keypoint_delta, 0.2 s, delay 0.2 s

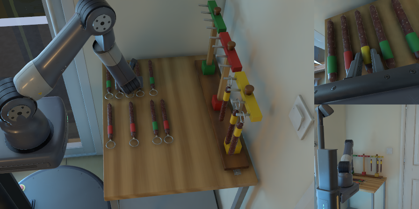R -115 1059 1052, -8 71 70, 99 0 11, 22. Base. Camera 1078, 1 75 66, 100 -1 0

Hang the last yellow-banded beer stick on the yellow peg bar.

R503484499507504496493503497
